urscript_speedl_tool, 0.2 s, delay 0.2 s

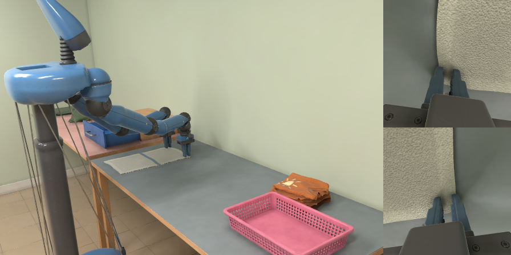R -75 743 2193, 0 100 0, 84 0 54, 17. L -200 743 2387, 1 100 0, -84 1 -54, 15. Base. Camera 759, -2 25 97, 100 6 0

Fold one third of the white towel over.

speedl(in_tool([0.000, -0.004, 0.003, 0.03, 0.01, 0.00]), a=5) # right
rq_move(224) # right
speedl(in_tool([0.000, 0.005, 0.005, -0.02, 0.00, 0.00]), a=5) # left
rq_move(228) # left
set_base([0.000, 0.000, 0.00])
